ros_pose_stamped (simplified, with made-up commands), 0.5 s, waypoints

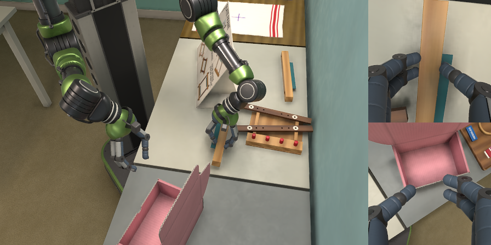R 566 -220 257, 50 0 -87, 30 -94 17, 38, tips 0 -28 145, 12 27 146, -12 27 146. L 529 102 47, 15 -25 -96, -74 -67 6, 25, tips 0 21 144, 12 -20 146, -12 -20 146. Base. Camera 1091 -355 1008, -57 32 -76, 55 83 -6
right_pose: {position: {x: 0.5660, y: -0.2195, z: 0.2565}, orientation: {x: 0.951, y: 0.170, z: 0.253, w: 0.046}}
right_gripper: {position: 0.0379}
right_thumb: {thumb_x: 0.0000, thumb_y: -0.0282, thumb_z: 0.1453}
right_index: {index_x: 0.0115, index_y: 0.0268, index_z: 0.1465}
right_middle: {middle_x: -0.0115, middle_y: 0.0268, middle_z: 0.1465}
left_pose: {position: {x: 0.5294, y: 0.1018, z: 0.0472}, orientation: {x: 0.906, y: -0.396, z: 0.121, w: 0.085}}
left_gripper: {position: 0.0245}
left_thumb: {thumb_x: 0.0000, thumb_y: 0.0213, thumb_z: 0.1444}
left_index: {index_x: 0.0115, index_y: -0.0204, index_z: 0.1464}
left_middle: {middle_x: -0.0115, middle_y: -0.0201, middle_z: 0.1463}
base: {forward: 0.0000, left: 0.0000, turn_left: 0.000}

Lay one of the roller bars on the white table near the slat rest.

right_pose: {position: {x: 0.5659, y: -0.2196, z: 0.2567}, orientation: {x: 0.951, y: 0.170, z: 0.253, w: 0.046}}
right_gripper: {position: 0.0384}
right_thumb: {thumb_x: 0.0000, thumb_y: -0.0285, thumb_z: 0.1454}
right_index: {index_x: 0.0115, index_y: 0.0265, index_z: 0.1466}
right_middle: {middle_x: -0.0115, middle_y: 0.0265, middle_z: 0.1466}
left_pose: {position: {x: 0.5309, y: 0.1027, z: 0.0339}, orientation: {x: 0.909, y: -0.388, z: 0.125, w: 0.087}}
left_gripper: {position: 0.0092}
left_thumb: {thumb_x: 0.0000, thumb_y: 0.0083, thumb_z: 0.1395}
left_index: {index_x: 0.0115, index_y: -0.0082, index_z: 0.1423}
left_middle: {middle_x: -0.0115, middle_y: -0.0082, middle_z: 0.1425}
base: {forward: 0.0000, left: 0.0001, turn_left: 0.000}
